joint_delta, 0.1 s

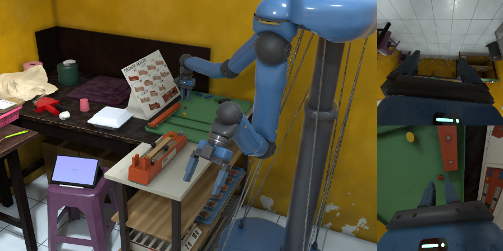R joints 32 36 54 0 -90 69, 554 -517 64, 0 0 -100, 98 -19 0, 26. L joints 66 -7 145 0 -104 0, 227 543 258, 23 52 -82, -91 41 0, 94. Torso joints 681. Base. Camera 35 1485 932, 22 -87 -45, -97 -25 2

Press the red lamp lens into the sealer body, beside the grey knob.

R500501494500506500500 B500500500
